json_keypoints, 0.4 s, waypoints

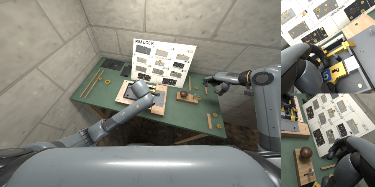R 421 -393 1030, 1 1 -100, 86 50 1, 23, tips 17 19 108, 26 73 108, 6 44 75, -13 40 67. L 467 -25 902, -7 1 -100, -99 9 7, 21, tips 17 -20 108, 26 -72 109, 6 -44 68, -13 -42 60. Base. Camera 120 -1 1452, 55 -1 -84, -1 -100 0
{"right": {"points": [419.7, -394.3, 1150.5, 402.7, -404.1, 1030.2, 439.5, -382.7, 1030.8], "thumb": [17.1, 19.4, 108.0], "index": [26.4, 73.2, 108.4], "middle": [5.6, 43.7, 74.8], "ring": [-13.1, 40.3, 66.8]}, "left": {"points": [474.7, -26.5, 1021.4, 446.6, -22.8, 903.0, 487.2, -26.6, 900.3], "thumb": [17.1, -20.4, 107.8], "index": [26.2, -71.7, 108.8], "middle": [5.6, -43.9, 68.3], "ring": [-13.4, -42.1, 59.8]}, "base": [0.0, 0.0, 0.000]}

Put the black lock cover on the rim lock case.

{"right": {"points": [419.7, -394.1, 1150.4, 402.8, -403.9, 1030.2, 439.5, -382.6, 1030.8], "thumb": [17.1, 18.6, 108.1], "index": [26.0, 72.7, 108.5], "middle": [5.6, 43.5, 74.8], "ring": [-13.2, 40.3, 66.3]}, "left": {"points": [479.5, -19.4, 1038.2, 451.3, -17.5, 919.9, 491.9, -19.4, 917.2], "thumb": [17.1, -20.4, 107.4], "index": [25.9, -72.0, 108.7], "middle": [5.6, -43.7, 73.7], "ring": [-13.4, -40.8, 65.8]}}
